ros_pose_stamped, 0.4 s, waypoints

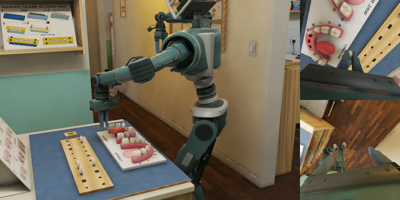R 334 -345 1165, 0 0 -100, 0 -100 0, 110. L 364 390 901, 1 0 -100, 48 88 0, 12. Base. Camera -327 1579 1371, 35 -90 -26, -93 -36 -2
right_pose: {position: {x: 0.3345, y: -0.3446, z: 1.1649}, orientation: {x: 1.000, y: 0.000, z: 0.000, w: 0.000}}
right_gripper: {position: 0.1100}
left_pose: {position: {x: 0.3640, y: 0.3904, z: 0.9008}, orientation: {x: 0.248, y: 0.969, z: -0.001, w: 0.004}}
left_gripper: {position: 0.0117}
base: {forward: 0.0000, left: 0.0000, turn_left: 0.000}

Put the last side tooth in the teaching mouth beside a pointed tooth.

right_pose: {position: {x: 0.3347, y: -0.3446, z: 1.1648}, orientation: {x: 1.000, y: 0.000, z: 0.000, w: 0.000}}
left_pose: {position: {x: 0.3225, y: 0.2423, z: 0.8970}, orientation: {x: 0.119, y: 0.993, z: -0.003, w: -0.001}}
left_gripper: {position: 0.0078}
